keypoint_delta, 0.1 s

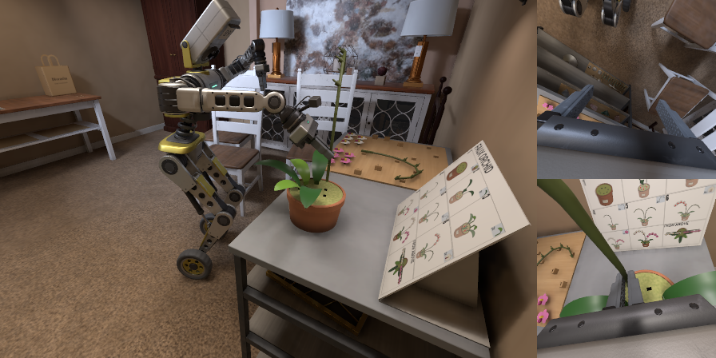R 173 266 663, 74 64 -18, -28 6 -96, 7. L -27 198 1491, 14 99 -2, 13 0 99, 110. Base. Camera 1244, 0 46 89, 100 0 0

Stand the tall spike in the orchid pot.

R500525499498501494502500507 L500500500 B500500500
